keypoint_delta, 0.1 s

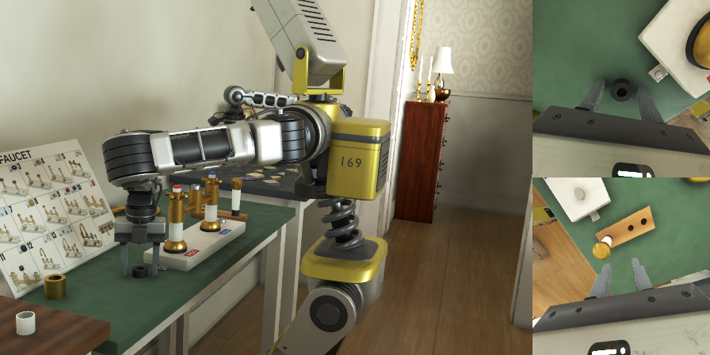R -88 320 1751, 0 100 0, -86 0 52, 35. L -261 487 1228, 0 100 0, 99 0 15, 56. Base. Camera 502, 1 20 98, 100 -6 0

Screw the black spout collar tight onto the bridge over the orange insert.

L500500500464500495536500505 B500500500
